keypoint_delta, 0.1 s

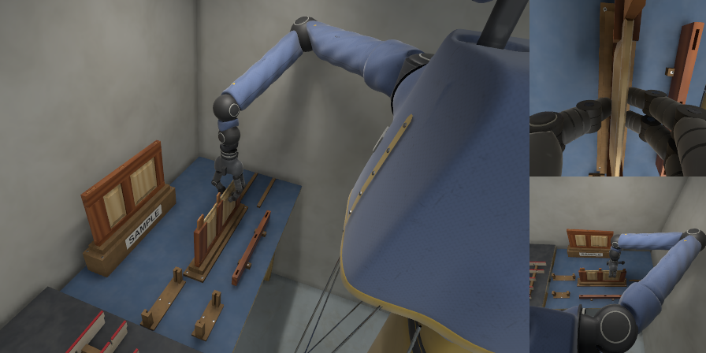R -58 793 976, 3 100 -1, 95 -3 -32, 9, tips 0 -16 175, 15 16 177, -15 16 178. Base. Camera 972, 6 58 81, 99 -11 0

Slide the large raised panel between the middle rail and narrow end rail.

R502511501507500496490501502t500520491i500485494m500482493
